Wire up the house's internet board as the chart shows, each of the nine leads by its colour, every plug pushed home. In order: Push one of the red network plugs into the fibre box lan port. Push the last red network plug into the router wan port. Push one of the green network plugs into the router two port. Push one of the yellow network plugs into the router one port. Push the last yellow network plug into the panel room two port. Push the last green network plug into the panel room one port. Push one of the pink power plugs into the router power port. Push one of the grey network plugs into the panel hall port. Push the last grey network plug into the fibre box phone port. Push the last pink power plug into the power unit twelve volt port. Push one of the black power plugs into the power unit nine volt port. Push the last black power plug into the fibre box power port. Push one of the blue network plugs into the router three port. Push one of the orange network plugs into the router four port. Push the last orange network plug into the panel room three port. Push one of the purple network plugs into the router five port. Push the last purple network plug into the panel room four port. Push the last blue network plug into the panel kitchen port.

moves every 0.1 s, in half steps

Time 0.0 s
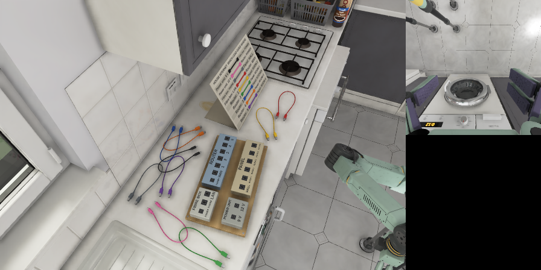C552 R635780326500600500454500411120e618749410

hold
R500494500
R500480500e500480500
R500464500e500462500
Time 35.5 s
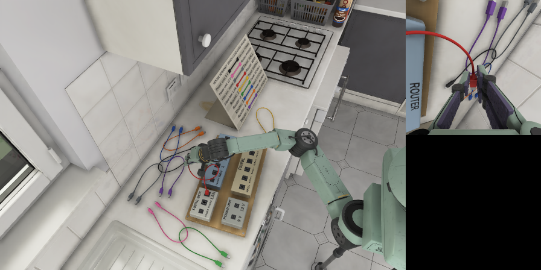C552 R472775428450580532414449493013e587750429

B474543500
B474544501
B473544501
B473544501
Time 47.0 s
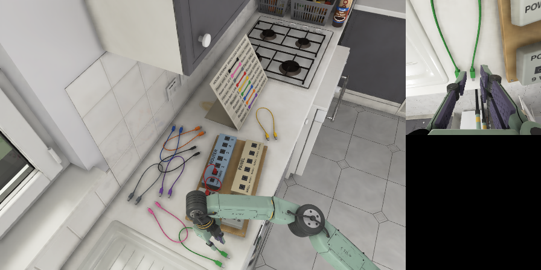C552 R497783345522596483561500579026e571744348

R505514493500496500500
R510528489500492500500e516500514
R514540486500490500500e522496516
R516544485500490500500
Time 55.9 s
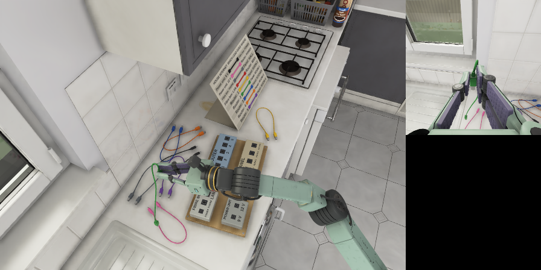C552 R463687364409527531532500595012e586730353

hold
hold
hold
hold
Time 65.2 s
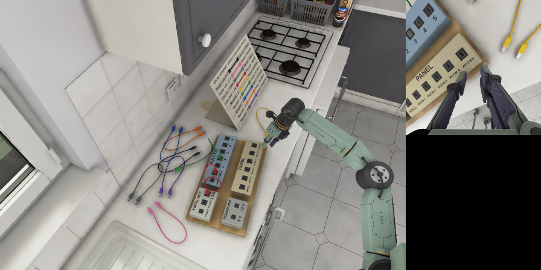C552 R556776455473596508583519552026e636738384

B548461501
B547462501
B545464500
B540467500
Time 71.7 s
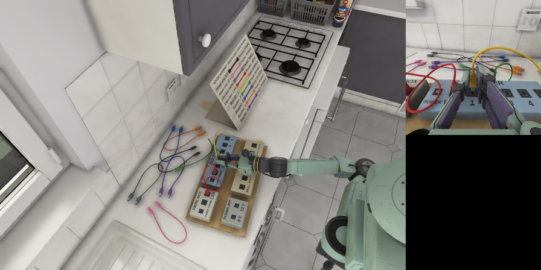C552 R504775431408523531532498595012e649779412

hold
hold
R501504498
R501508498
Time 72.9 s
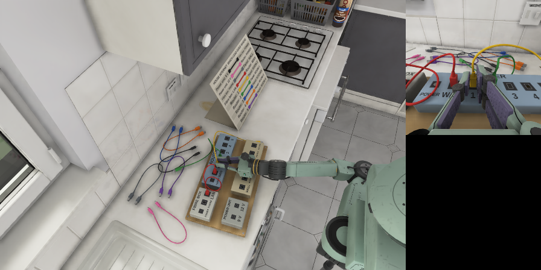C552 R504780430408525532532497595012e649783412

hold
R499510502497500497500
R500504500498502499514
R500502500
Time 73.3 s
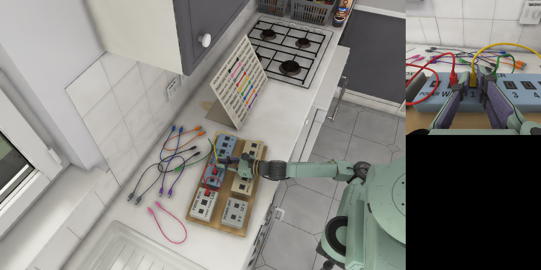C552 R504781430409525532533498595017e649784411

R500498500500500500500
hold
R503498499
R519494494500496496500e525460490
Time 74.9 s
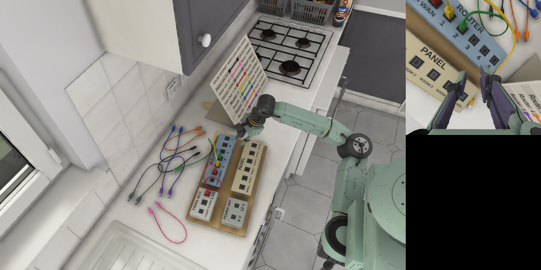C552 R530770456474596510457479588026e628738416

R540494559516466440500e407480515
R535500545513476454500e439494510
R523506530510488474500
R512506515507496488500
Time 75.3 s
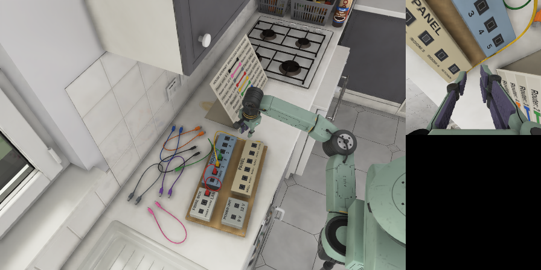C552 R536770464499599514440488579026e614736418

hold
hold
R498506506497516503500
R496510511493536508500
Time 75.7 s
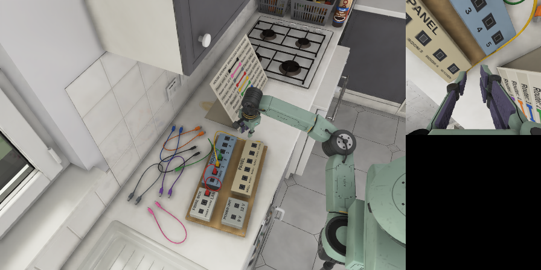C552 R536771465499599513446488583026e614736418

R496516518488558510500
R494522521484574513500
R492524521484576515500
R493526519486568514496
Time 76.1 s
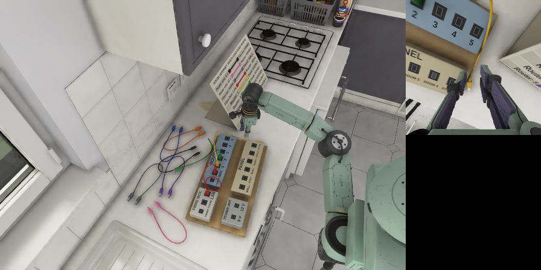C552 R534775469494600504494496600026e611738420

R495528513490548509500
R497530508494530504500
R497520503497514501500
R499508502
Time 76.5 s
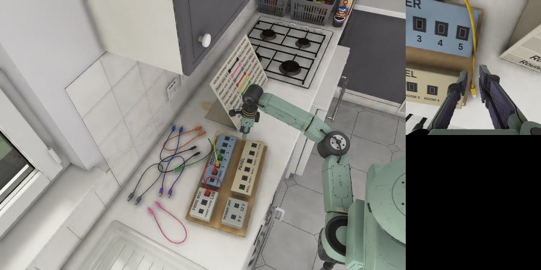C552 R534780471492600501514500599022e611741421

hold
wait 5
R501500498
hold
hold
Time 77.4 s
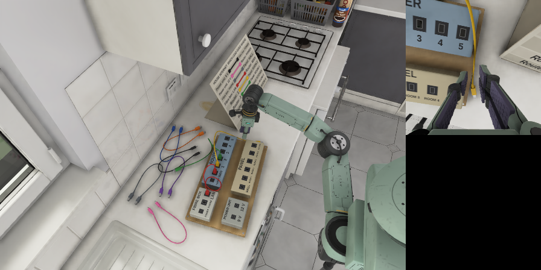C552 R534780470492600501514500599022e611741421

hold
R502514501499504497500
R503530499500508496500
R501544498500508496500
R501548498500508496500
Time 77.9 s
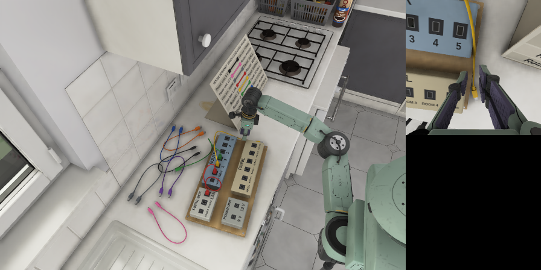C552 R534785470494600501518500598022e611743421

R502548501
R502536501
R502518501
R502512501500500500478
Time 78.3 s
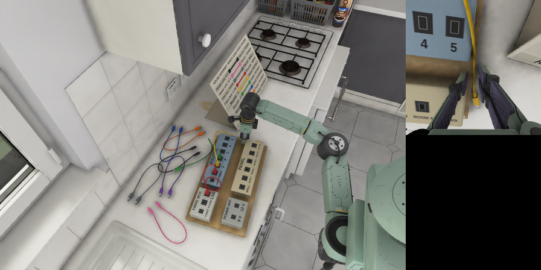C552 R534791470495600501520500598022e612746422

hold
hold
hold
hold
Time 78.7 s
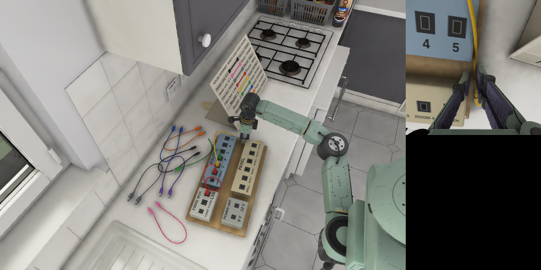C552 R534791470495600500520501598010e612746422

hold
hold
hold
hold
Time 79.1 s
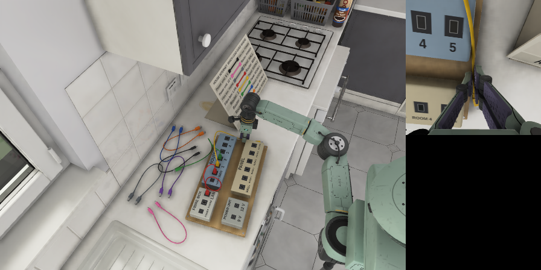C552 R534791470495600501520500598003e612746422

hold
R504488501
R506466507
R510444514
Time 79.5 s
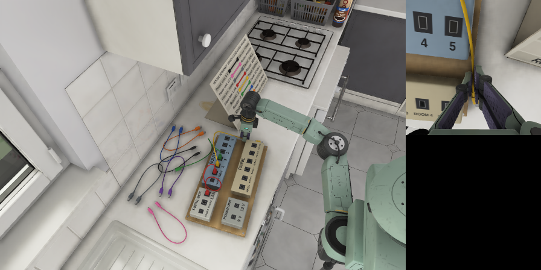C552 R534788471495600501520500598003e611744422

R513440522
R517460530
R517490534
R516526531
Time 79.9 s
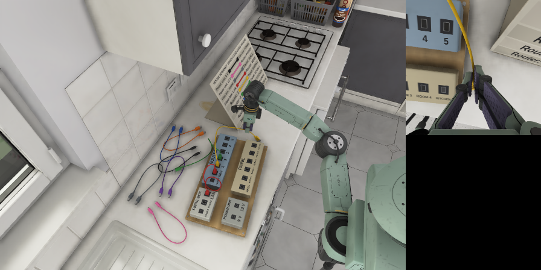C552 R538780477495600501520500598003e609741421

R516550527
R513560522
R509552516500500500523
R504532508
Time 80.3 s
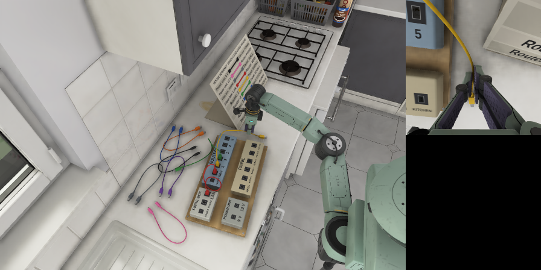C552 R540791481495600500520500598004e610747422

hold
R500500500
hold
hold
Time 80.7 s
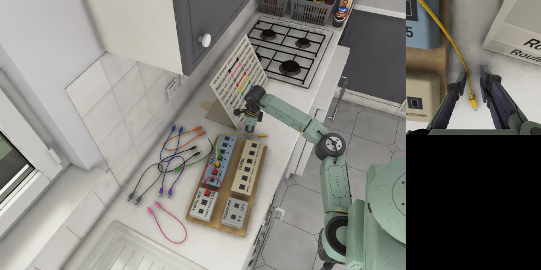C552 R541792482495600501520500598026e610747423

hold
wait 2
R514502492500484483500
R529504485499470468500
R539504482497464461500
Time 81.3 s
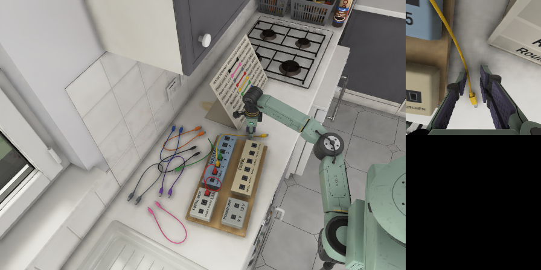C552 R543793480506600501510499600026e608746422

R546506485497466463500
R541508492498478476500
R534508500499492491474
R523504502
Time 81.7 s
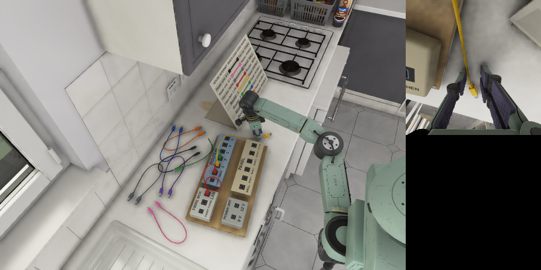C552 R552794478524597502493500600026e608744422

R508502501
hold
hold
hold
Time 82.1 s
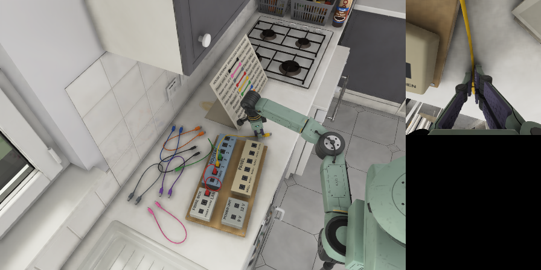C552 R553795478524597501493500600004e609744422

hold
hold
R500500500500500500523
hold
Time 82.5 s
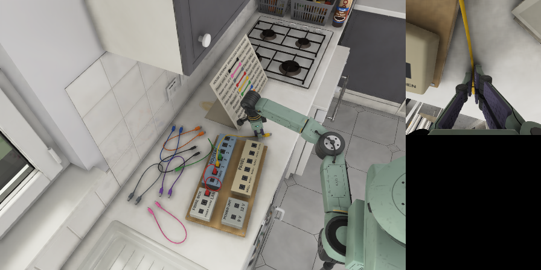C552 R553795478524597501493500600005e609744422

hold
hold
hold
hold
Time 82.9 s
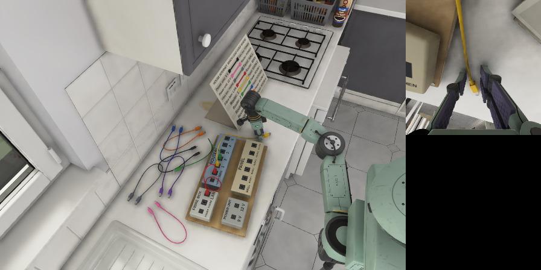C552 R553794478524597501493500600026e609744422

R497488501
R492466499
R486448497
R485444499
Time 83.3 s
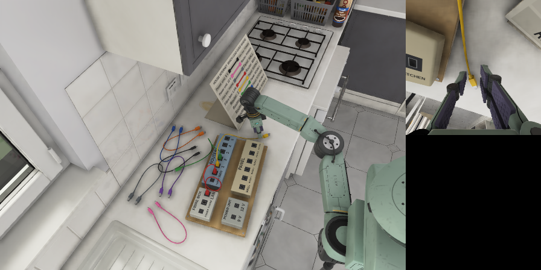C552 R551788478524597501493500600026e606741421

R489456500
R496478500
hold
R500500500
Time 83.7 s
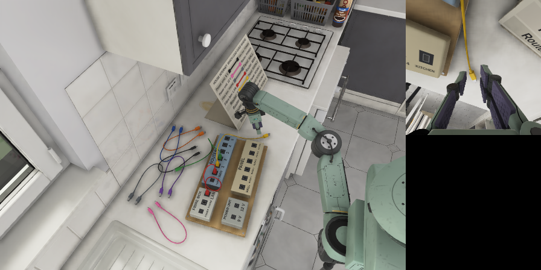C552 R550782478524597501493500600026e604739420

hold
R496500499503490503500
R491500495505474508500
R481494487505448508500
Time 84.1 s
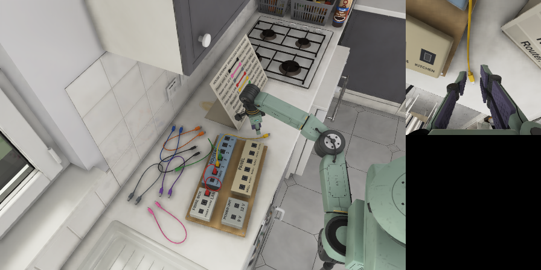C552 R549782477520598507480497598026e607738420

R472484477503422503500
R467480469501410496500
R471482468500414494500
R481498476498434493500
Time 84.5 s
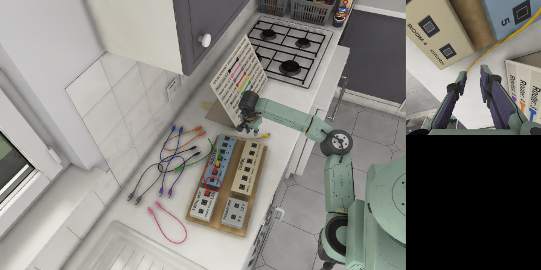C552 R542779471514597519427497568026e612736419

R491518484498456493500
R495526492500478496500
R499516497
R500504500
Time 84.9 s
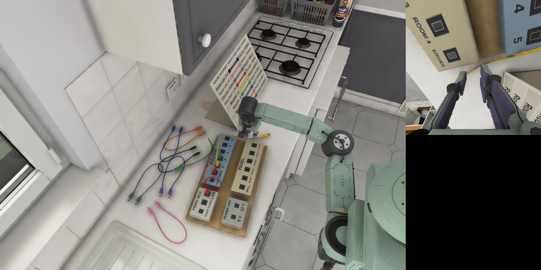C552 R542782470514597520418500557026e613737419

hold
hold
R514492514499514502500
R530482528500530504500
R547484530502554507500
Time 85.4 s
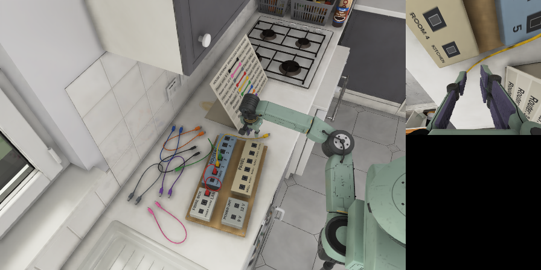C552 R544781473514597519424499565026e614737419

R554494522502568507500
R545508512500558500500
R530518507496540492500
R514516503496520492500
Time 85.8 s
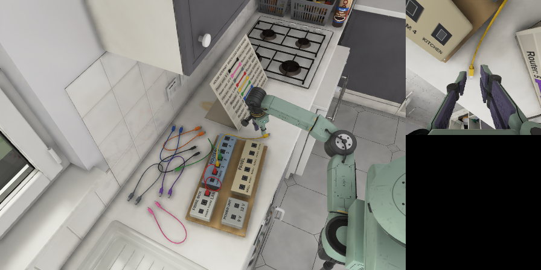C552 R554782476520597511456498590026e615737418

R504506501500506496500
hold
hold
R502516501
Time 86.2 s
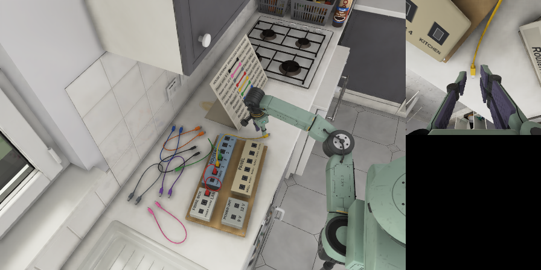C552 R554782476522597511459500591026e614737419

R506530502
R509542503
R511548506
R509542503497500501500
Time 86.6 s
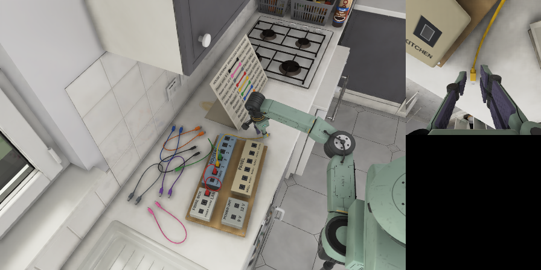C552 R556790477523597511459500591026e616741420

R508530503
R506516502500500500500
hold
hold
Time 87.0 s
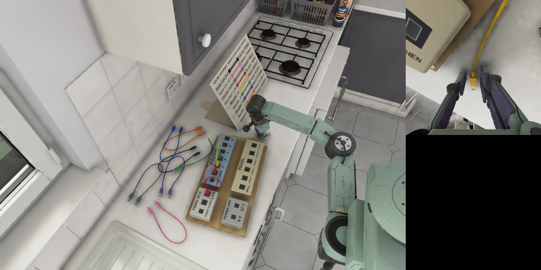C552 R557794477522597510459500591026e618743420

R500502500500500500474
hold
hold
hold
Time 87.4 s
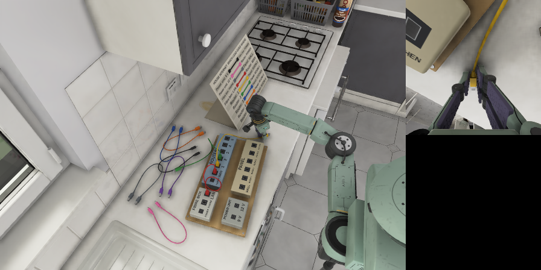C552 R557795477522597510459500591013e618743420

hold
hold
hold
hold
